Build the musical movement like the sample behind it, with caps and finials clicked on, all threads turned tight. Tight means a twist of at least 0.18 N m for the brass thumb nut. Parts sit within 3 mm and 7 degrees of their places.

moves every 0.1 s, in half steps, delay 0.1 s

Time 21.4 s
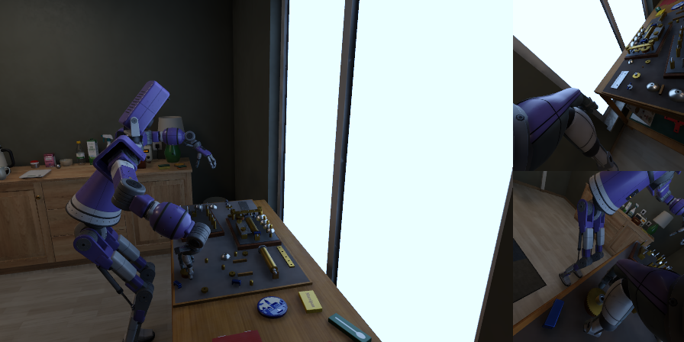C515 R429680530500600500445500583043t515506624i515585625m506544575r490540566e384597523 L417636769500600500404500529096t515512623i521394624m504394625r487393622e322586765

Rt500504500i500495500
Rt500504500i500495500
Rt500504500i500495500
Rt500504500i500495500
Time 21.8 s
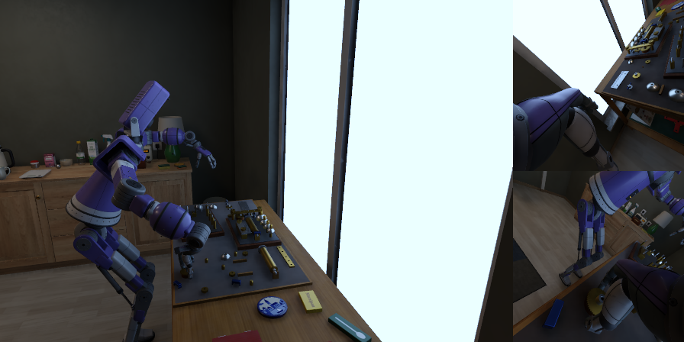C515 R429680530500600500445500583035t515511624i515579625m506544575r490540566e384597522 L417636769500600500404500529096t515512623i521394624m504394625r487393622e322586765

Rt500504500i500501500
Rt500499500i500502500
Rt501504500i501494500m500500499
Rt500510499i501488499m500500497r500500497
Rt501515498i502484497
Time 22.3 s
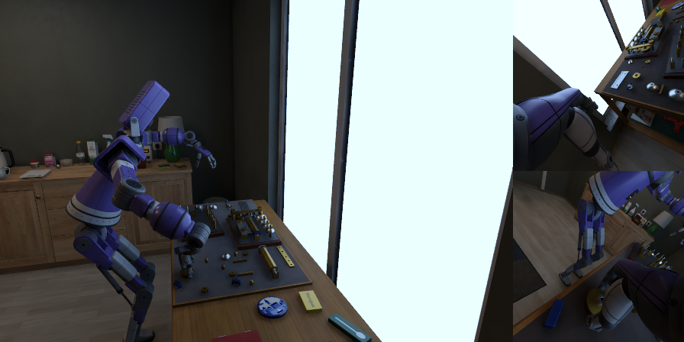C515 R429680530500600500445500583032t515514625i515577625m506544574r490540566e384597522 L417636769500600500404500529096t515512623i521394624m504394625r487393622e322586765

Rm500500497r500500497
Rt501516497i501486497m500500497r500500497
Rm500500497
Rm500500497r500500497
